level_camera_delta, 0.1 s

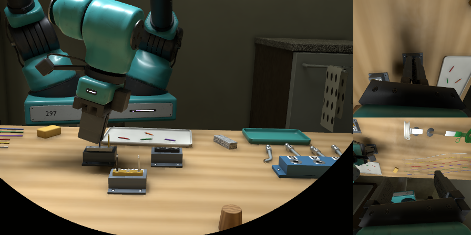R -384 -78 622, 0 100 0, -96 0 -27, 94. L -144 193 644, -24 97 5, 18 -1 98, 6. Camera 1067, 1 24 97, 100 -3 0

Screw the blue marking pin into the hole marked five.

R500500500 L501500495499457500502
